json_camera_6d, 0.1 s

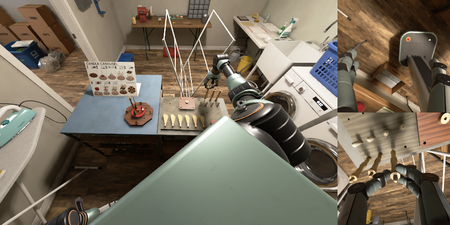R 321 -201 886, 3 49 87, -96 -24 16, 8, tips 0 -13 146, 12 11 146, -12 13 147. L -310 460 500, -4 59 81, 81 -46 37, 126, tips 0 75 145, 12 -74 147, -12 -74 147. Base. Camera 1597, 0 -57 -82
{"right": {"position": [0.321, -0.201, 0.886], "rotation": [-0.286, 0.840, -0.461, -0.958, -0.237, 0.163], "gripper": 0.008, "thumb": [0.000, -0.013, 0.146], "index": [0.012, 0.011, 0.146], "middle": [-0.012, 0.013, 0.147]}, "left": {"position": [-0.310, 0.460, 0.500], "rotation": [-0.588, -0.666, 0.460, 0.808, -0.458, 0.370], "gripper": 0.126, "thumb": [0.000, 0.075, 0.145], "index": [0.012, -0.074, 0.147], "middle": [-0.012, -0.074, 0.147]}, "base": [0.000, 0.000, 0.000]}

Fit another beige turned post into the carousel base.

{"right": {"position": [0.299, -0.203, 0.873], "rotation": [-0.194, 0.846, -0.497, -0.981, -0.157, 0.115], "gripper": 0.000, "thumb": [0.000, -0.004, 0.143], "index": [0.012, 0.008, 0.146], "middle": [-0.012, 0.004, 0.144]}, "left": {"position": [-0.310, 0.460, 0.500], "rotation": [-0.588, -0.666, 0.459, 0.808, -0.458, 0.371], "gripper": 0.126, "thumb": [0.000, 0.075, 0.145], "index": [0.012, -0.074, 0.147], "middle": [-0.012, -0.074, 0.147]}, "base": [0.000, 0.000, 0.000]}
